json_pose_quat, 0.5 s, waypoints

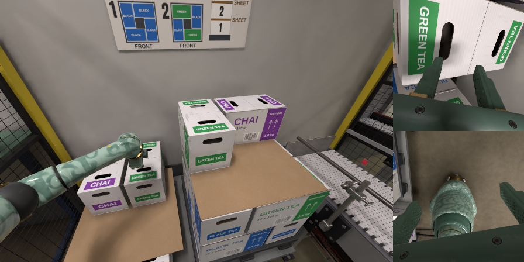R 272 -449 742, 0 1 -100, -65 -76 0, 110. L 624 436 484, 46 27 -85, 74 41 53, 43. Base. Head 17 33. Camera 202 26 997, 80 25 -55, 29 -96 0
{"right": {"position": [0.272, -0.449, 0.742], "rotation": [0.002, -0.938, 0.346, 0.003], "gripper": 0.110}, "left": {"position": [0.624, 0.436, 0.484], "rotation": [0.134, 0.487, 0.829, 0.239], "gripper": 0.043}, "base": [0.000, 0.000, 0.000], "head": [0.298, 0.580]}

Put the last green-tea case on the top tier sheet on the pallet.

{"right": {"position": [0.273, -0.449, 0.742]}, "left": {"position": [0.643, 0.452, 0.437], "rotation": [0.135, 0.487, 0.829, 0.239]}, "head": [0.297, 0.577]}
